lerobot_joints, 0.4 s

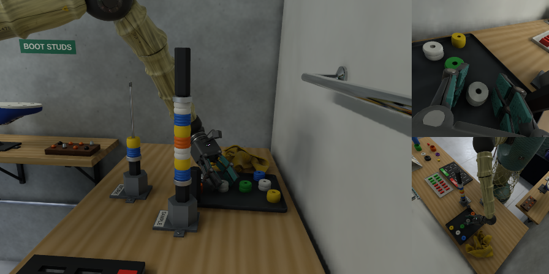R joints 112 20 20 83 87 78 145, 838 -457 38, -1 -82 -57, -100 1 0, 54. Torso joints 585. Base. Camera 302 -1048 404, 59 76 -28, 79 -61 2
{"j1.pos": 112.3, "j2.pos": 20.0, "j3.pos": 20.1, "j4.pos": 83.2, "j5.pos": 87.3, "j6.pos": 78.0, "j7.pos": 144.9, "grip.pos": 48, "t1.pos": 584.5, "forward.pos": 0.0, "left.pos": 0.0, "turn_left.pos": 0.0}

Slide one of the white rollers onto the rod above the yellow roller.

{"j1.pos": 112.3, "j2.pos": 20.0, "j3.pos": 20.1, "j4.pos": 83.2, "j5.pos": 87.4, "j6.pos": 78.0, "j7.pos": 144.8, "grip.pos": 23, "t1.pos": 584.5, "forward.pos": 0.2, "left.pos": 0.0, "turn_left.pos": 0.0}
